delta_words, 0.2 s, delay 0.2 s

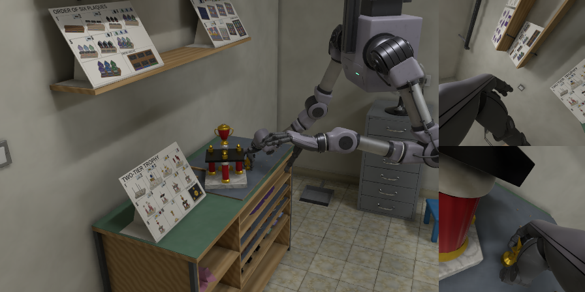R 113 949 1990, 0 100 -1, -62 1 79, 44, tips 15 17 124, 23 76 125, 5 76 125, -11 40 66, -27 38 60. L 161 548 1220, -75 65 -7, 65 74 -18, 96, tips 15 12 123, 26 -105 124, 5 -106 125, -16 -106 122, -40 -102 103. Base. Camera 975, -2 38 92, 100 4 0

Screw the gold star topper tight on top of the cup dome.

R down 1 tipaway 0 close 10t500506500i500495500m500495500r500500500l500500500 L right 0 tipaway 0 B500500500
